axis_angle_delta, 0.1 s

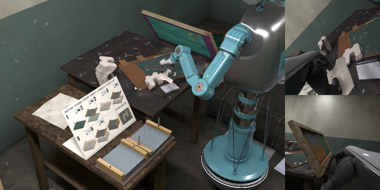R 241 -340 198, 42 61 -67, 90 -17 41, 96, tips 15 -12 123, 21 106 124, 4 106 125. L 425 306 231, 0 1 -100, -99 -17 0, 18, tips 17 -24 107, 18 -68 108, 6 -45 65. Base. Camera -650 1868 1500, 50 -62 -60, -78 -63 1

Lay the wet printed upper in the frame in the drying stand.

right position: 0.0 0.1 0.1; rotation: -0.95 -0.32 0.02 0.1; thumb: 0.0 0.0 0.0; index: 0.0 0.0 0.0; middle: 0.0 0.0 0.0
left position: 0.0 0.1 0.0; rotation: -0.97 -0.21 0.10 0.1; gripper: 0.2; thumb: 0.0 -0.2 -0.1; index: 0.0 0.4 -0.2; middle: 0.0 0.0 0.0
base: -0.6 2.1 0.2
